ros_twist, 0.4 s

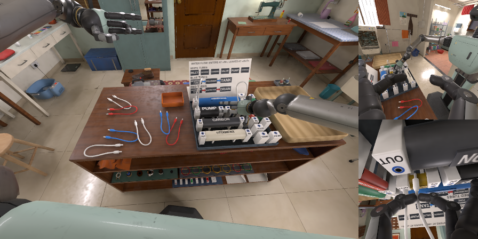R 703 -273 920, 70 10 -71, -10 99 4, 1, tips 0 -12 130, 23 102 129, 0 7 132, -23 102 129. L 600 234 1312, -32 -93 -17, -95 32 1, 43, tips 0 31 129, 23 -102 129, 0 -29 131, -23 -102 129. Base. Head 6 50. Camera 132 8 1472, 63 6 -77, 10 -100 0

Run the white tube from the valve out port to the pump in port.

right_twist: {linear: {x: 0.001, y: 0.000, z: 0.012}, angular: {x: 0.00, y: 0.00, z: 0.00}}
right_gripper: {position: 0.000}
right_thumb: {thumb_x: 0.000, thumb_y: 0.010, thumb_z: -0.007}
right_index: {index_x: 0.000, index_y: -0.019, index_z: 0.015}
right_middle: {middle_x: 0.000, middle_y: -0.016, middle_z: -0.011}
right_ring: {ring_x: 0.000, ring_y: -0.018, ring_z: 0.014}
left_twist: {linear: {x: 0.000, y: 0.000, z: 0.000}, angular: {x: 0.00, y: 0.00, z: 0.00}}
left_gripper: {position: 0.043}
left_thumb: {thumb_x: 0.000, thumb_y: 0.000, thumb_z: 0.000}
left_index: {index_x: 0.000, index_y: 0.000, index_z: 0.000}
left_middle: {middle_x: 0.000, middle_y: 0.000, middle_z: 0.000}
left_ring: {ring_x: 0.000, ring_y: 0.000, ring_z: 0.000}
cmd_vel: {linear: {x: 0.000, y: 0.000}, angular: {z: 0.000}}
head: {pan: 0.00, tilt: 0.00}
